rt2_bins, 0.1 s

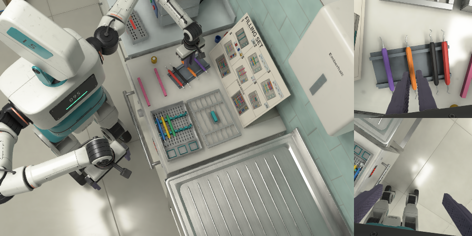R 430 -92 346, 0 0 -100, 0 -100 0, 128. L 241 527 63, 0 -1 -100, -15 -99 1, 15. Base. Camera 746 -164 1576, -22 28 -93, 73 68 3

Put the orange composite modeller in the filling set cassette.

0 128 128 128 128 128 128 0 128 128 128 128 128 128 225 128 128 128
